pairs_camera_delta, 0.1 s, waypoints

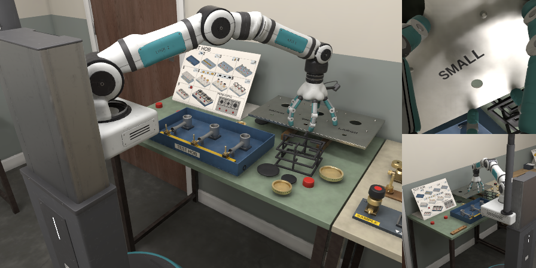R 406 -55 1224, 1 89 46, -64 36 -68, 134, tips 0 -78 147, 90 -29 144, 37 63 148, -38 63 148, -91 -30 144. Base. Camera 632, -3 -88 -47

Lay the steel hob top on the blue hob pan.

position x=-1 y=-45 z=-25 rotation rx=+0.6 ry=-0.1 rz=-0.8 grip=-15 thumb thumb_x=+0 thumb_y=+52 thumb_z=-7 index index_x=-1 index_y=+0 index_z=+1 middle middle_x=-21 middle_y=-40 middle_z=-5 ring ring_x=+21 ring_y=-41 ring_z=-5 little little_x=+1 little_y=+0 little_z=+1 | base forward=+0 left=+0 turn_left=+0.0
